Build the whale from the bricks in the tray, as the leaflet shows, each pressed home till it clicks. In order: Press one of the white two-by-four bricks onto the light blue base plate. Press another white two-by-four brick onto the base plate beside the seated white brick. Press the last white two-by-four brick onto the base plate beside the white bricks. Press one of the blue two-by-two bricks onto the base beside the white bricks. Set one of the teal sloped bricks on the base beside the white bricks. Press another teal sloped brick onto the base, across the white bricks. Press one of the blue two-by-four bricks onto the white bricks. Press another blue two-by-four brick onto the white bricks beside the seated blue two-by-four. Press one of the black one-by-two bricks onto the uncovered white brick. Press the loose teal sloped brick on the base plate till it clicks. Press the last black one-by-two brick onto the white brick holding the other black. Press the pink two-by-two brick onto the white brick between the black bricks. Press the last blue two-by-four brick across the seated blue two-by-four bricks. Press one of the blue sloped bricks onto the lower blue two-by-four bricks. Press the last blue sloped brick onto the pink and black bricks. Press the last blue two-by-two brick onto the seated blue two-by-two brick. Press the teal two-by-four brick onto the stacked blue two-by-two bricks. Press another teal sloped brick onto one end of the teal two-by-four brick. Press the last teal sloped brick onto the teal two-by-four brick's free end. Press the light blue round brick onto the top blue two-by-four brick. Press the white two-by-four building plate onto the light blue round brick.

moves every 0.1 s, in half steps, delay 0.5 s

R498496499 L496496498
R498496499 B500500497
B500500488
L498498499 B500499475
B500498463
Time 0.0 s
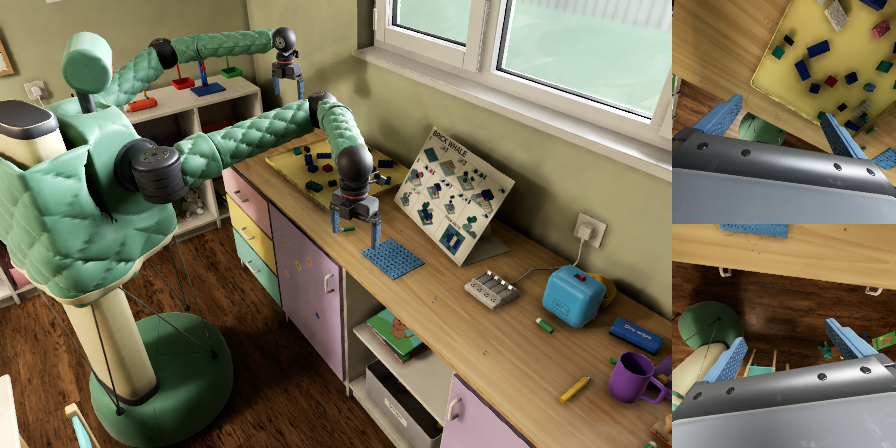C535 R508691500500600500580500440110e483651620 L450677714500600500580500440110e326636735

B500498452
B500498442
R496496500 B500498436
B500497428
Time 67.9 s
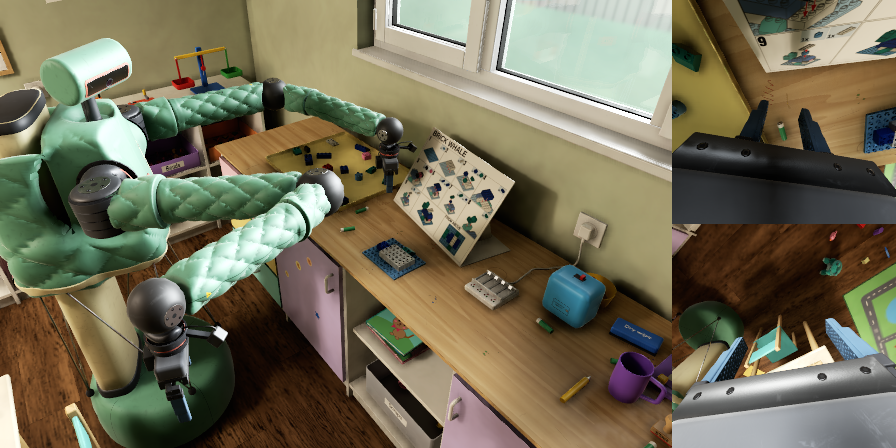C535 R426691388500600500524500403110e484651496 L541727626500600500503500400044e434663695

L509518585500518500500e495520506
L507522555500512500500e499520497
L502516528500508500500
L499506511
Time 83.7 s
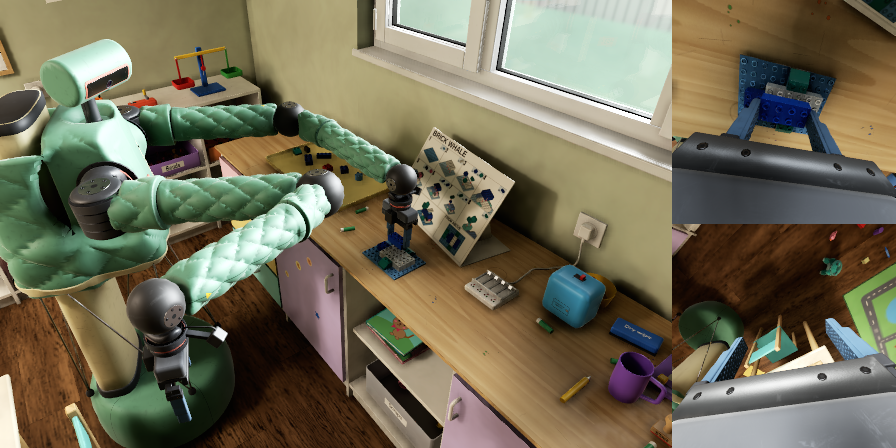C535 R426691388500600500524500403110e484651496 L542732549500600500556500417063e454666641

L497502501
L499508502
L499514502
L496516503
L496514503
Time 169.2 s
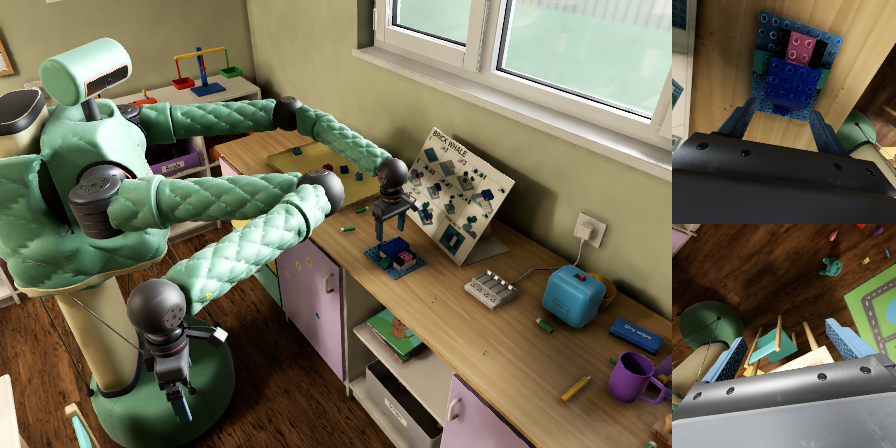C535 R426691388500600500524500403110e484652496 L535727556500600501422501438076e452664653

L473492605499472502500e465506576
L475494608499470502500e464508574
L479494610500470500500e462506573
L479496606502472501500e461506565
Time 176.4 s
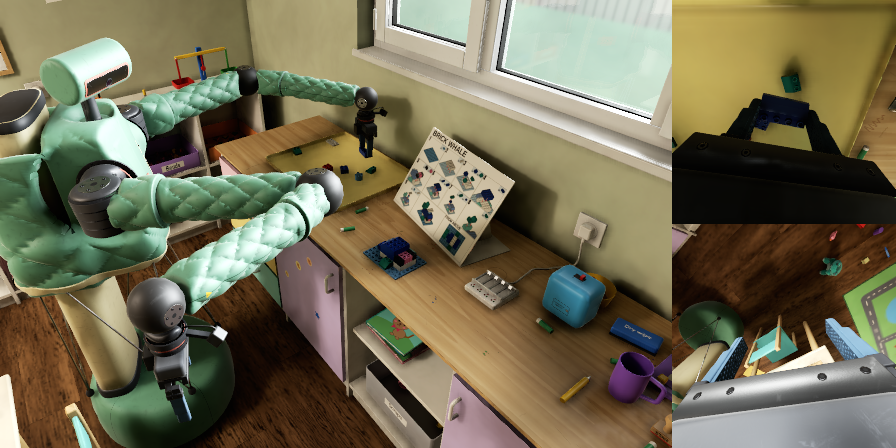C535 R426691388500600500524500403110e484651496 L525724679500600500530500405063e408661725

L508490394498528499500
L508492394498526499500e554506435
L508494390498528499500e558502428
L509494395500526500500e553506428
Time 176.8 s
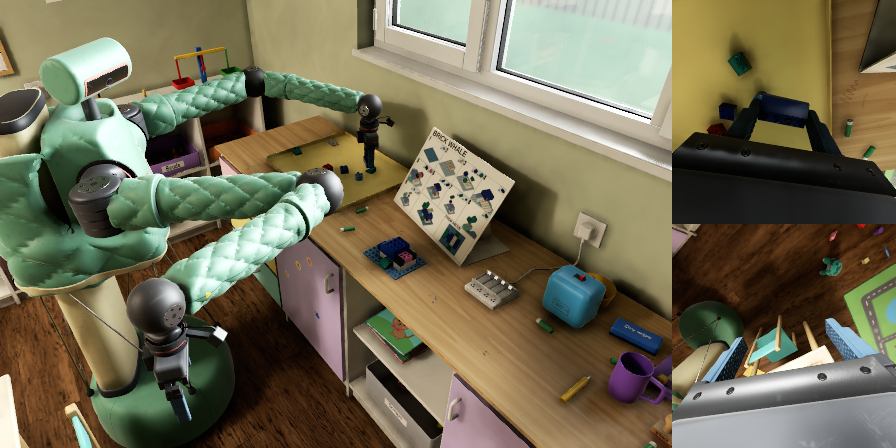C535 R426691388500600500524500403110e484651496 L527722656500600500510500401063e417661716

L510494394500526500500e551508425
L511494392500528500500e551506420
L513496393499528497500e551506416
L514496395499528497500
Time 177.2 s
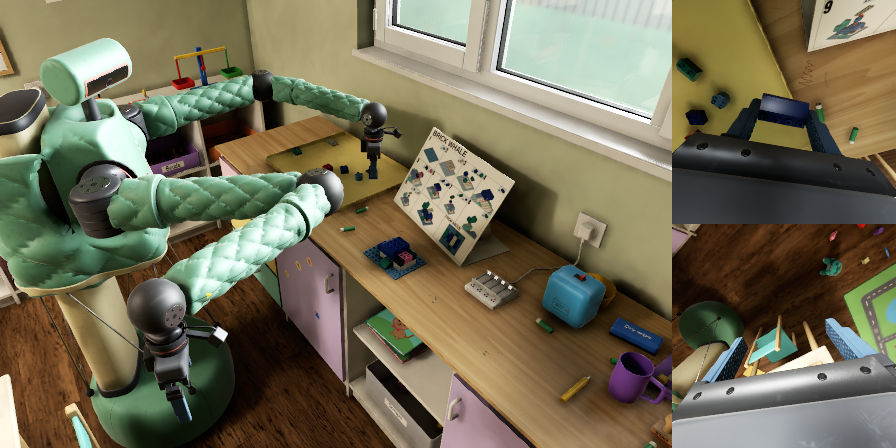C535 R426691388500600500524500403110e484651496 L529721632500600500489500401063e427660704

L513498397500528500500
L513496397500526500500
L514498395498526499500e543508399
L516500392498528499500e538508396
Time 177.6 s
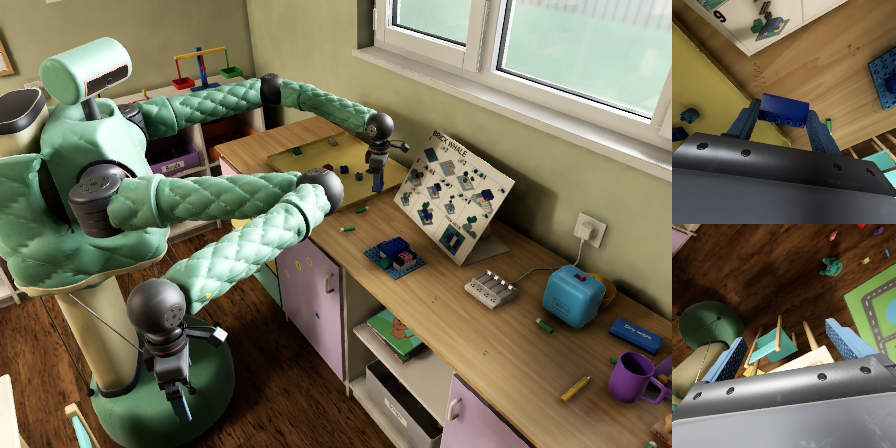C535 R426691388500600500524500403110e484651496 L533720608499600500469500405063e438660689

L516498394501528498500e537512389
L517502397501526498500e531514388
L518502395499526497500e525510385
L517506397498526499500
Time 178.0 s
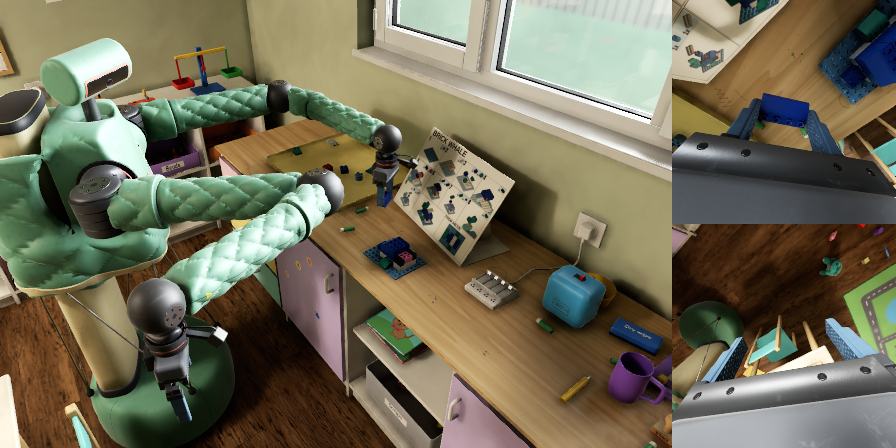C535 R426691388500600500524500403110e484651496 L536721585499600500450500413063e446661671

L518508400500526500500
L520512405501526498500
L514514431499520497500
L508514457499514497500e504516428
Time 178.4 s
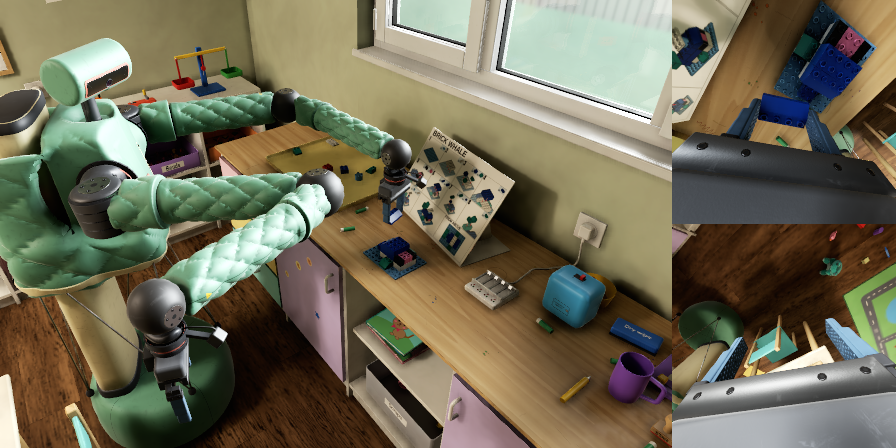C535 R426691388500600500524500403110e484651496 L541721562500600500433500426063e453661650

Re502510510 L504508484
hold
hold
hold
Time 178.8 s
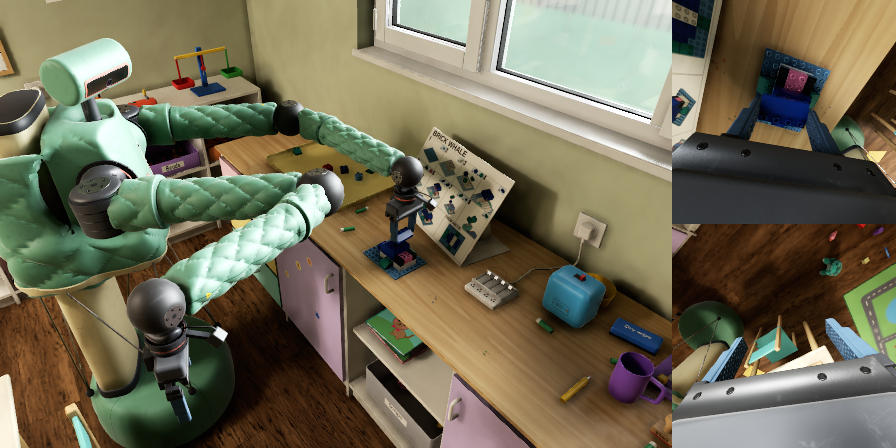C535 R426691388500600500524500403110e484651496 L546724540499600500420500440063e456664628

L499496502
hold
L498494504
L497494505
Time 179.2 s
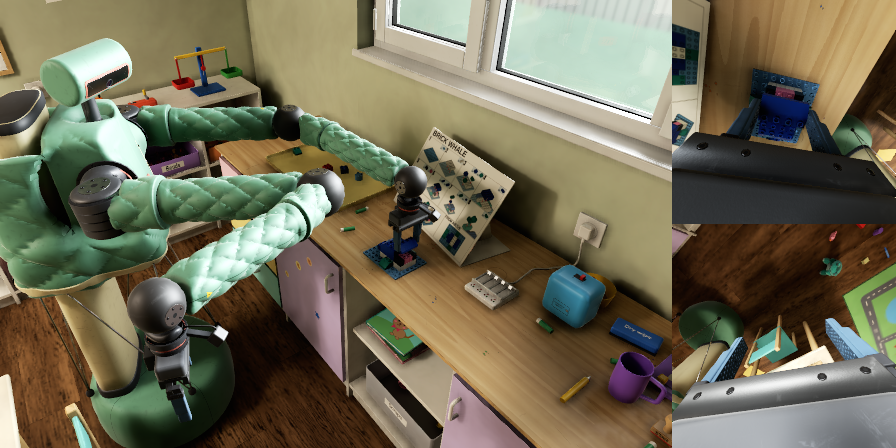C535 R426691388500600500524500403110e484651496 L547726536500600500418500443063e456663626

hold
hold
hold
L496504503
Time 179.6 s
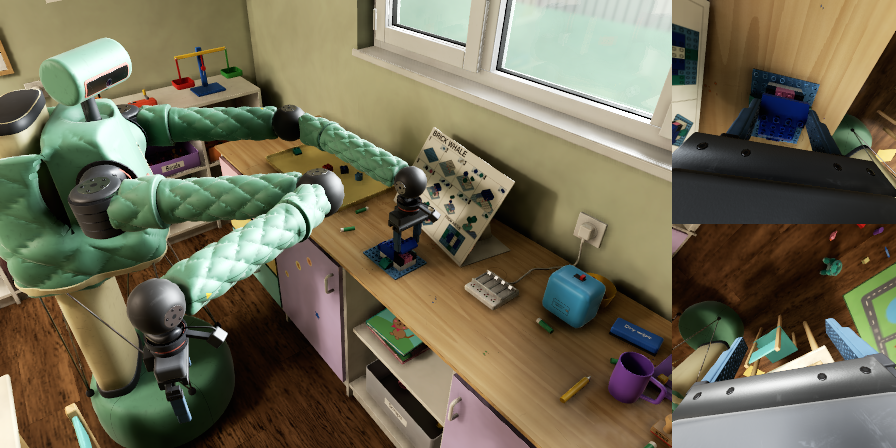C535 R426691388500600500524500403110e484651496 L547726536500600500418500443063e456663626

L496510503
L496514503
L497514501
L496514503
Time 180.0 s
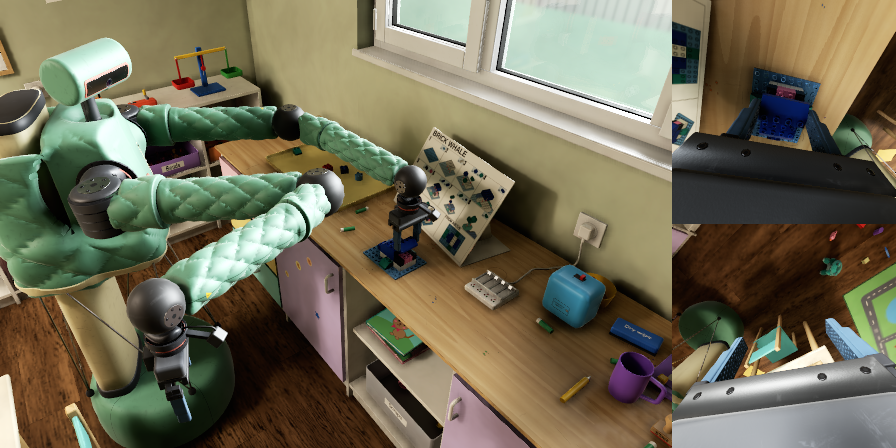C535 R426691388500600500524500403110e484651496 L547726537500600500418500443063e456663626

L495512502
L496510503
L496508503
L497506501
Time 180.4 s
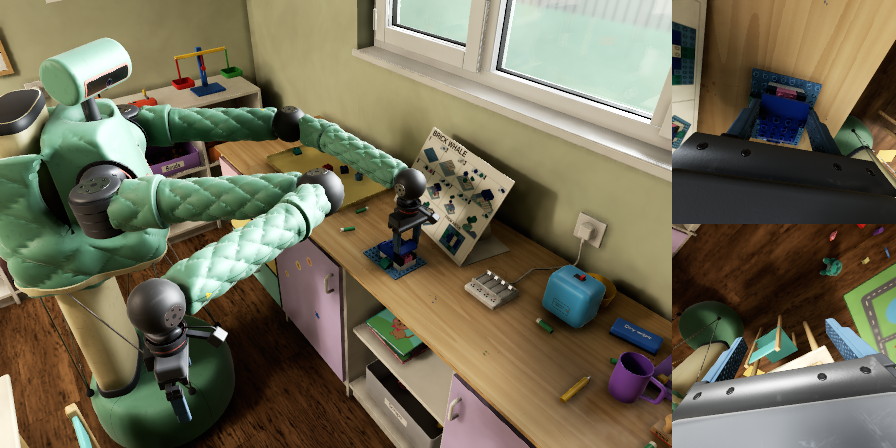C535 R426691388500600500524500403110e484651496 L547730537500600500418500443063e456665626

L497506501
L497510501
L496518503
L497524501
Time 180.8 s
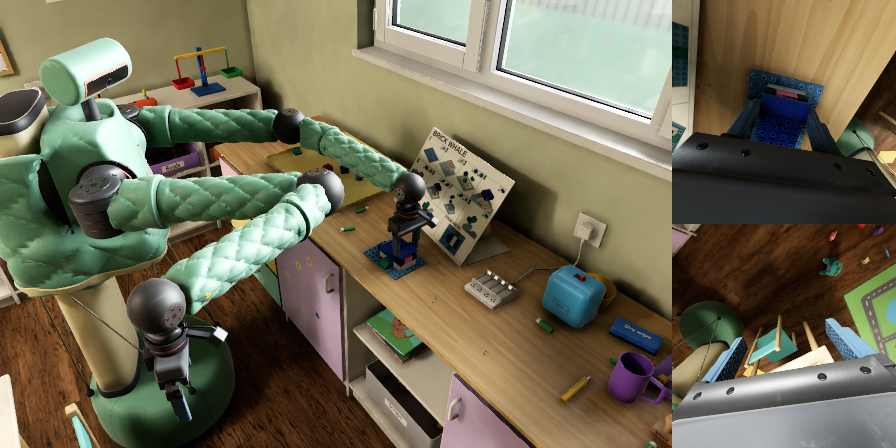C535 R426691388500600500524500403110e484651496 L547733537500600500418500443063e456667626

L497528501
L497520501
L498506504
L498498504
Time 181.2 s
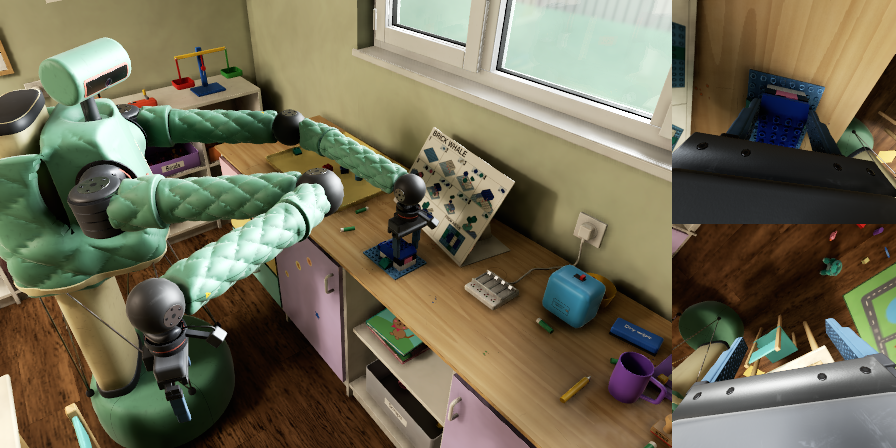C535 R425691388500600500524500403110e484651496 L547733537500600500418500443063e456668626

hold
hold
L496498503500500500510
hold
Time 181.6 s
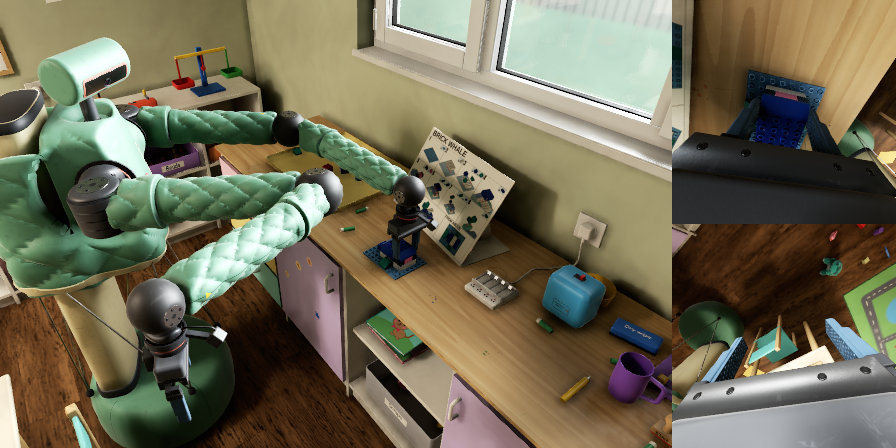C535 R426691388500600500524500403110e484651497 L547734537500600500418500443063e456669626

hold
hold
L497484501
L497464501
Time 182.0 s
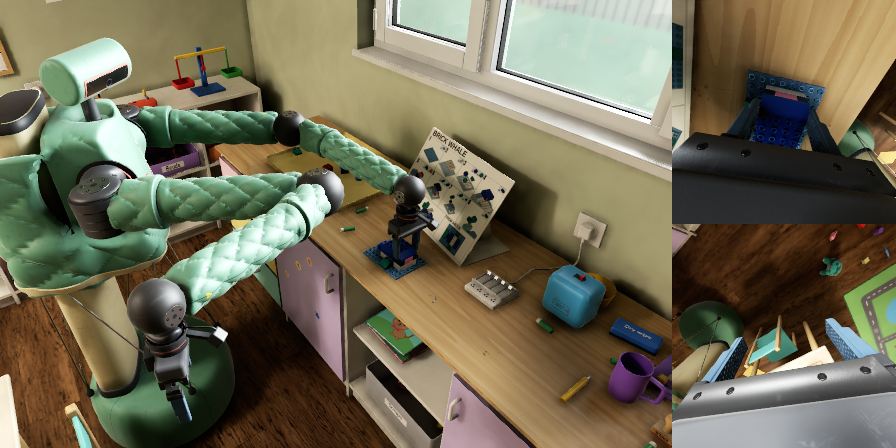C535 R426691388500600500524500403110e484651496 L547734537500600500418500443071e456668626

L491454518500496500500
L483456547500488500500
L477466578500482500500e496490567
L473478596500480500500e491492585
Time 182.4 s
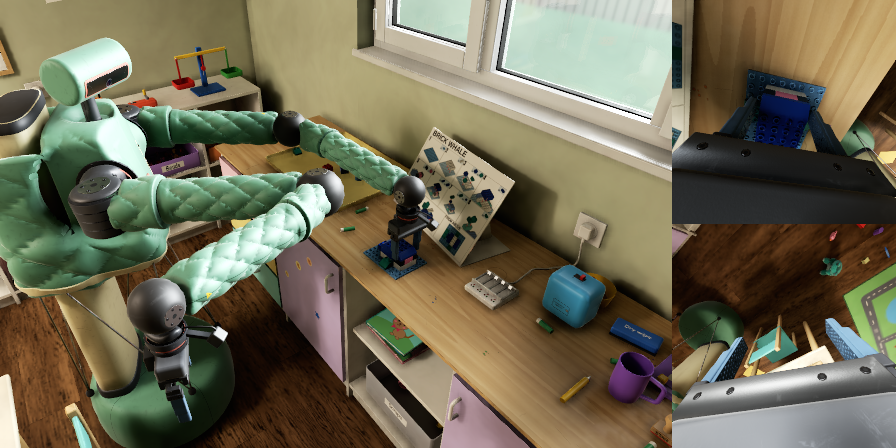C535 R426691388500600500524500403110e484651496 L547734537500600500418500443073e456668626

L468484605499478502500e488498592
L467488607499478502500
L469488607500478500500
L467492607500478500500e477504587
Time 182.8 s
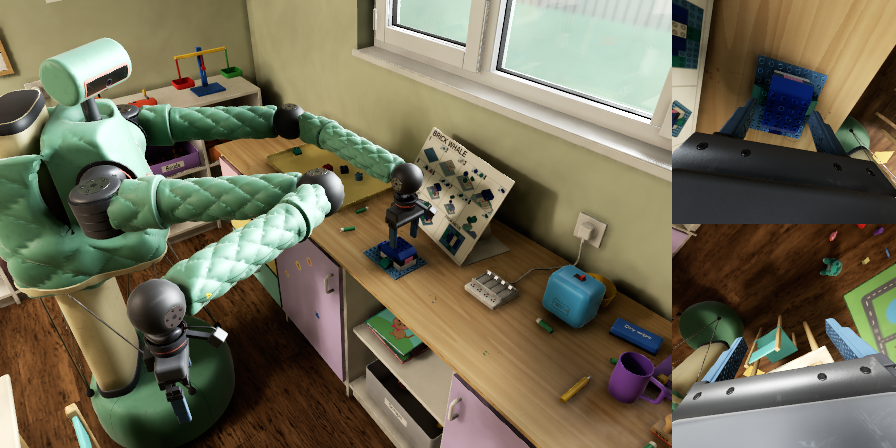C535 R426691388500600500524500403110e484651496 L544726546500600500422500437073e455664638

L467494607499476502500e472504584
L467494607499476502500e469508581
L467498607499478502500e466510577
L468496609500478500500e464508578
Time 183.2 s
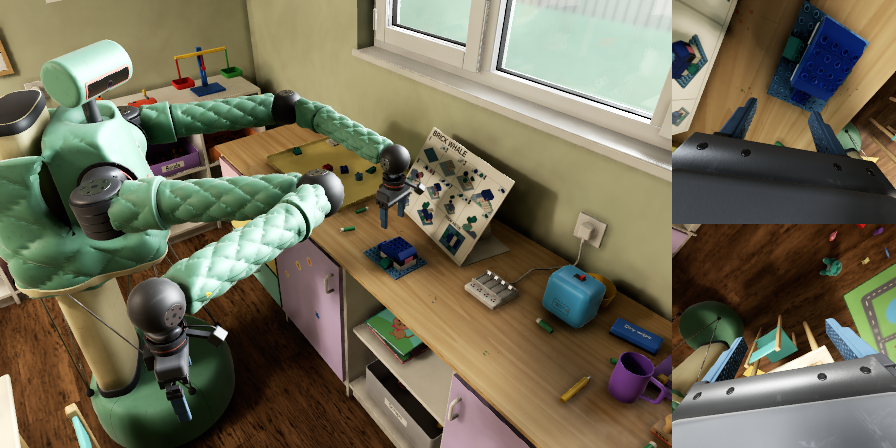C535 R426691388500600500524500403110e484651496 L537723569501600500434501425073e450662662

L467498608502478501500e458508575
L468500605501478503500e459508569
L469500607499478502500e455508569
L468500605500478500500e454508566
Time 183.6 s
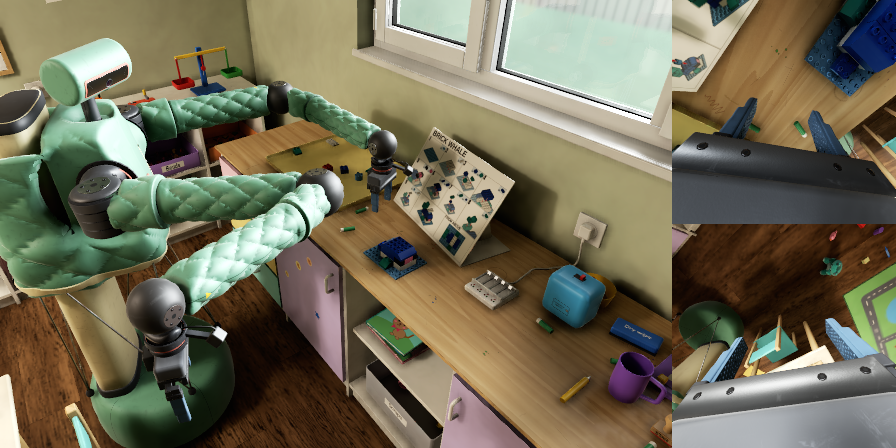C535 R426691388500600500524500403110e484651496 L531723592501600500448500415073e441661683

L467500607500478500500e453510564
L467502607500478500500e450510560
L469504607500478500500e449510557
L469504607500478500500e449508553
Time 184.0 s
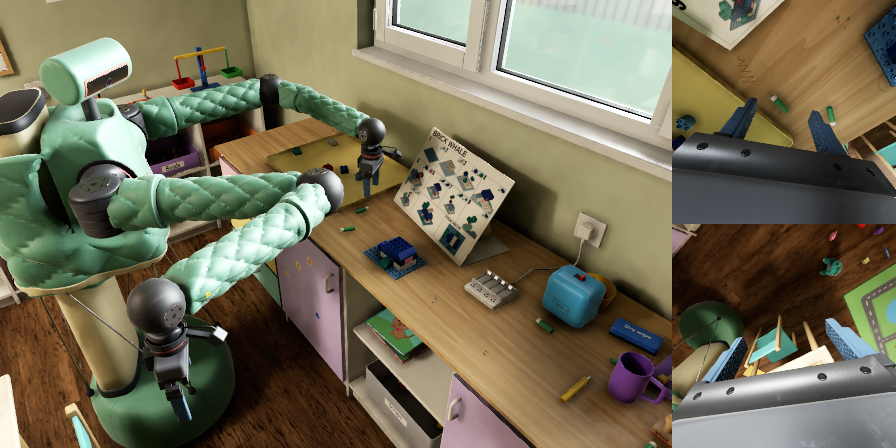C535 R426691388500600500524500403110e484651496 L524723616500600500463500407073e430661701

L468506609500478500500e448508550
L467506607500478500500
L468510605500478500500
L468512605500478500500
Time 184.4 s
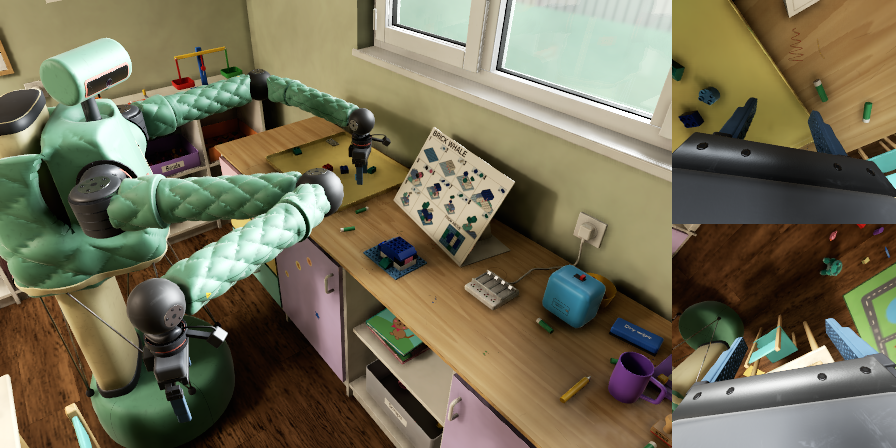C535 R426691388500600500524500403110e484651496 L517724638501600500479500402073e417662717

L469516603502478501500e451508536
L469520603502478501500e453508532
L475522582500482500500e467514522
L483526556500486500500e478514514
